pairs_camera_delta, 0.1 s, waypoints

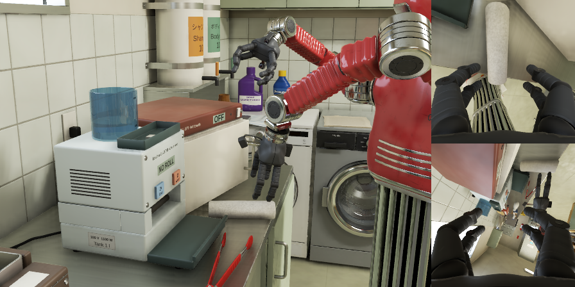R 98 -216 1436, -50 68 -54, 86 46 -21, 71, tips 18 -44 147, 18 44 147, -18 44 147, -18 -44 147. L 122 110 1283, -19 84 52, 1 -52 85, 80, tips 18 48 146, 18 -48 147, -18 -48 147, -18 47 147. Camera 527, 0 -97 -25

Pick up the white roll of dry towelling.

R: position x=+0 y=+1 z=+0 rotation rx=+0.1 ry=+0.3 rz=-0.6 grip=+1 thumb thumb_x=+0 thumb_y=+0 thumb_z=+0 index index_x=+0 index_y=+0 index_z=-1 middle middle_x=+0 middle_y=+0 middle_z=-1 ring ring_x=+0 ring_y=+0 ring_z=-1 | L: position x=-2 y=+12 z=+3 rotation rx=+0.0 ry=-0.6 rz=-0.5 grip=-5 thumb thumb_x=+0 thumb_y=-3 thumb_z=+0 index index_x=+0 index_y=+4 index_z=+0 middle middle_x=+0 middle_y=+3 middle_z=+0 ring ring_x=+0 ring_y=-3 ring_z=+0
